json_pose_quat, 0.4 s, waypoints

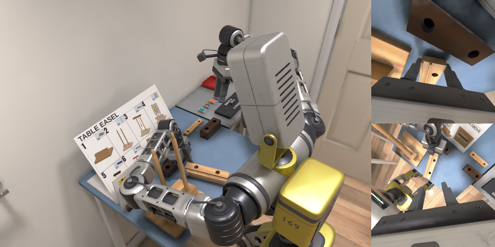R 338 -132 1141, 1 25 -97, 83 -55 -14, 42. L 397 -10 831, -31 -13 -94, 38 -93 0, 55. Base. Camera -173 549 1722, 55 -54 -64, -73 -68 -5
{"right": {"position": [0.338, -0.132, 1.141], "rotation": [0.110, -0.877, -0.464, -0.062], "gripper": 0.042}, "left": {"position": [0.397, -0.010, 0.831], "rotation": [0.033, 0.967, 0.189, -0.168], "gripper": 0.055}, "base": [0.000, 0.000, 0.000]}

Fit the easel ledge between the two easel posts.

{"right": {"position": [0.337, -0.132, 1.141]}, "left": {"position": [0.430, 0.050, 0.971], "rotation": [0.045, 0.921, 0.341, -0.183], "gripper": 0.045}}
